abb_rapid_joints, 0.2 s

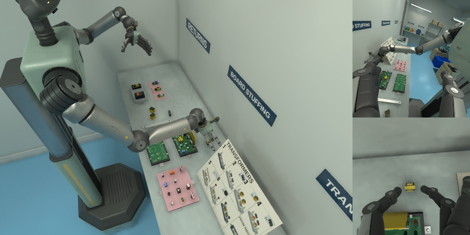R joints 34 14 -24 61 -33 -59 141, 721 -202 96, 43 0 -90, 1 -100 0, 41, tips 0 -30 145, 23 102 129, 0 28 147, -23 102 129. L joints 15 60 6 118 -73 48 152, 414 193 507, -5 -98 -22, -98 0 21, 126, tips 0 76 145, 23 -74 147, 0 -74 147, -23 -74 147. Torso joints 908. Base. Camera 267 -902 1125, 22 64 -73, 94 -33 0
T_ROB_R: MoveAbsJ [34.0,14.0,-23.7,61.0,-32.6,-58.6,140.8], vmax, fine, tool0;
T_ROB_R: g_MoveTo 40.6;
T_ROB_R: Set_thumb [0.0,-30.3,144.8];
T_ROB_R: Set_index [23.0,102.3,129.2];
T_ROB_R: Set_middle [0.0,28.0,146.8];
T_ROB_R: Set_ring [-23.0,102.3,129.2];
T_ROB_L: MoveAbsJ [15.0,59.9,6.3,117.6,-73.3,47.6,151.9], vmax, fine, tool0;
T_ROB_L: g_MoveTo 126.1;
T_ROB_L: Set_thumb [0.0,75.7,144.9];
T_ROB_L: Set_index [23.0,-74.1,146.5];
T_ROB_L: Set_middle [0.0,-74.1,146.5];
T_ROB_L: Set_ring [-23.0,-74.1,146.5];
Set_torso [908.4];
Set_base [0.0,0.0,0.0];

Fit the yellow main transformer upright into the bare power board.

T_ROB_R: MoveAbsJ [34.0,13.9,-25.6,58.1,-29.2,-55.6,139.4], vmax, fine, tool0;
T_ROB_R: Set_thumb [0.0,-29.9,144.9];
T_ROB_R: Set_index [23.0,102.7,129.9];
T_ROB_R: Set_middle [0.0,27.9,146.5];
T_ROB_R: Set_ring [-23.0,102.7,129.9];
